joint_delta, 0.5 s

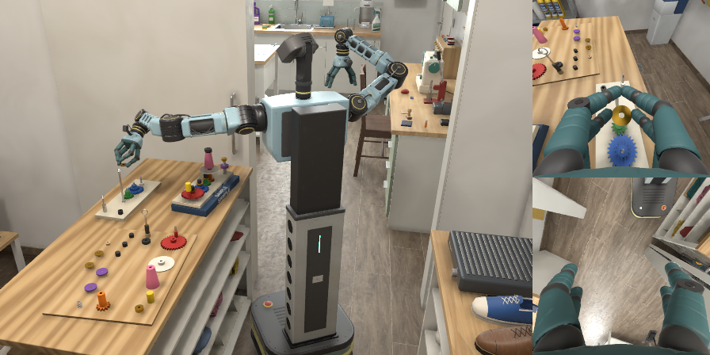R joints 138 67 -104 102 -64 116 129, 392 -330 397, 0 0 -100, 0 100 0, 112, tips 19 -66 131, 19 66 131, -19 66 131, -19 -66 131. L joints 46 85 -54 75 -137 115 32, 271 710 187, -62 54 -57, 65 76 0, 0, tips 19 7 130, 19 -6 130, -19 -20 131, -19 22 131. Torso joints 752. Base. Camera -1632 689 979, 86 -27 -43, -31 -95 -1

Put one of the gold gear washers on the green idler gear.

R500501500501500500500500 L506451400459530430573500t500498499i500503498m500503499r500496499 B500500500
